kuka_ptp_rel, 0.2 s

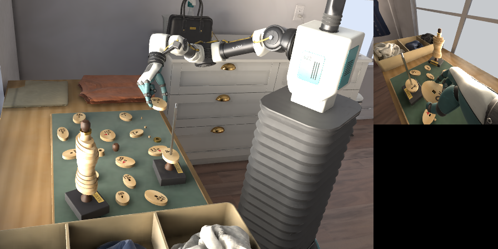R joints 18 62 111 79 -68 31, 498 -351 233, 0 50 -86, 100 -1 -1, 36, tips 15 12 124, 15 82 126, 7 45 63, -10 42 56, -22 41 51. Torso joints 310. Base. Camera 1396 510 822, -69 -55 -47, -67 74 11

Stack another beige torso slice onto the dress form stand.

PTP_REL {A1 10.27, A2 -12.18, A3 1.81, A4 -10.87, A5 -14.02, A6 5.86}
GRIP(20.5)
